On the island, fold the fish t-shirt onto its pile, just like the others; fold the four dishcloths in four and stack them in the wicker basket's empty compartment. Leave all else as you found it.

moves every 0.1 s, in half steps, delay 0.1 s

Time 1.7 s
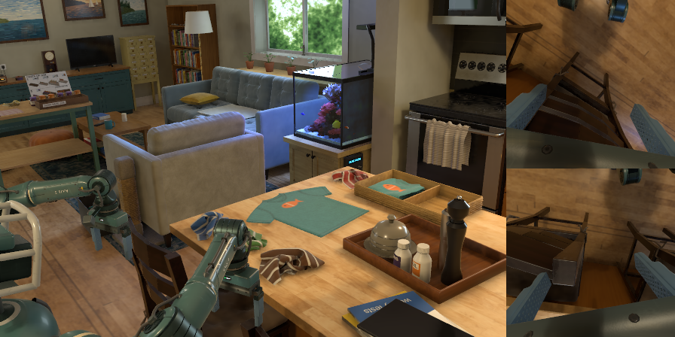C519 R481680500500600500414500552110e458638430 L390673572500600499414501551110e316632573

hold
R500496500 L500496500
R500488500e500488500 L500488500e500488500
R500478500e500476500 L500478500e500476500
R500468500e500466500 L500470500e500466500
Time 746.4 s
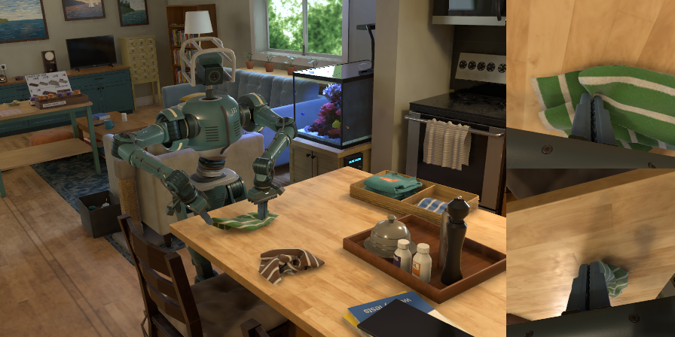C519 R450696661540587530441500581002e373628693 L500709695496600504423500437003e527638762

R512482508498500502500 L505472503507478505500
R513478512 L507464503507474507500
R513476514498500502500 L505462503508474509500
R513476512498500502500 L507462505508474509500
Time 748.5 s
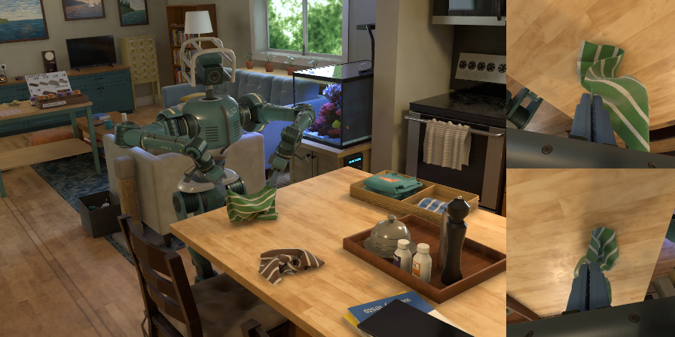C519 R465672675535590525441500581002e378617693 L510677707461592503484496401003e550626779

R523466522 L520456518503474514500
R523464522498500502500 L520454520503474516500
R523466522 L520456520505474515500e529486543
R523464522498500502500 L520454520503474514500e527480544
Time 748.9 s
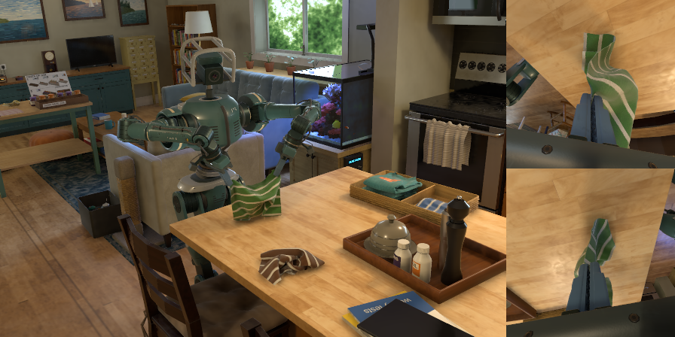C519 R470664680533591524441500581002e382612693 L514667712451587496505498400003e557623788

R525458526 L525448526501474514500
R528450529 L530444531497474515500
R529446531498500502500 L530442531494474513500
R526446530 L530442531494476513500
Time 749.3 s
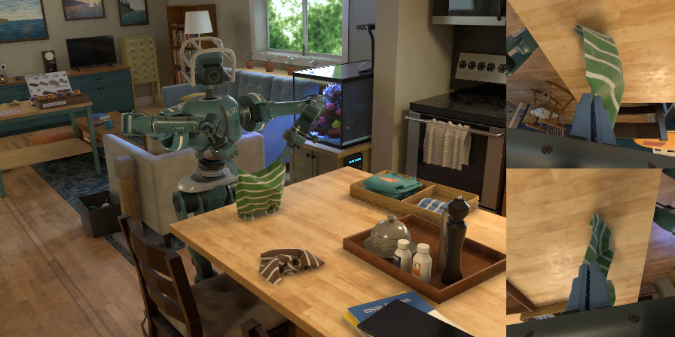C519 R476654686532592524441500581002e387606694 L520655717444581484525499403003e564621801

R526448528e524468509 L530442531494476513500
R528448529500500500500e527466511 L531442533494476513500e519488564
R529448531498500502500e529468511 L531442533494476513500e514486562
R526446530e529470511 L531442533494476513500
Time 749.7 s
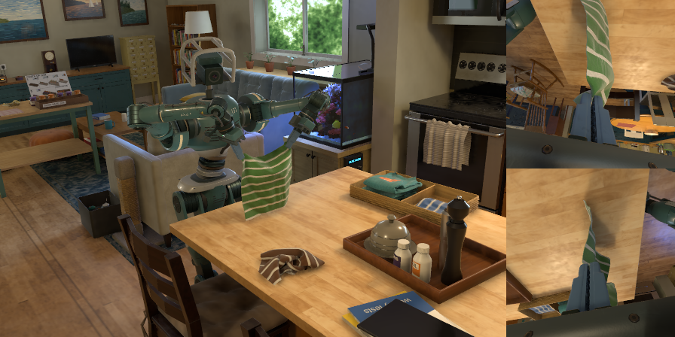C519 R482643692531592523441500581002e393599696 L527642725440574470543498410003e569619815

R526446528e529470513 L533440532494476513500
R525452526 L530446529496478513500
R516470517 L518468517498486509500
L507490505
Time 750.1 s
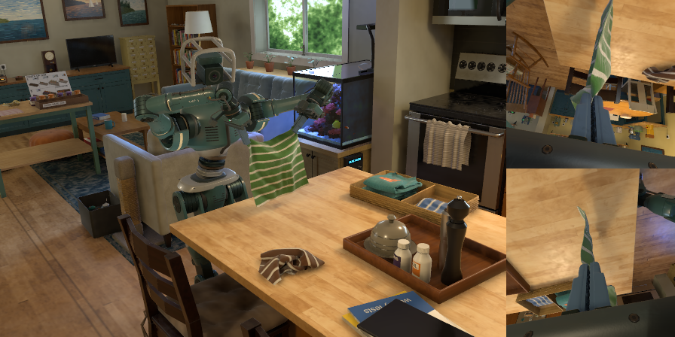C519 R488632698531593522441500581002e398594698 L533630731440567457558500419003e570618826

R500500498500500500500
R500502498
hold
hold
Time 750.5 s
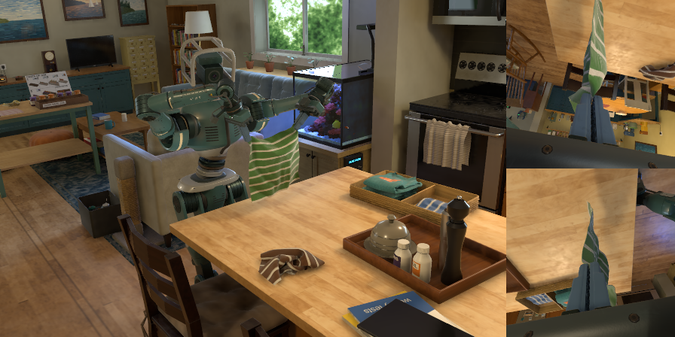C519 R488631698531593522441500581002e398594698 L534629731440567456559500419003e570618826

hold
hold
hold
hold
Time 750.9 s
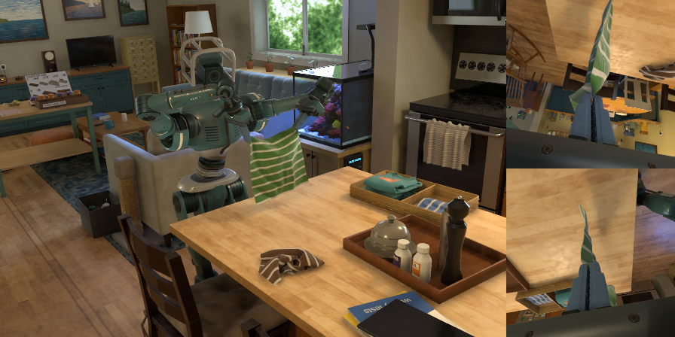C519 R488631698531593522441500581002e398594698 L534629731440567456559500419003e570618826

hold
hold
hold
R500502498 L500504500
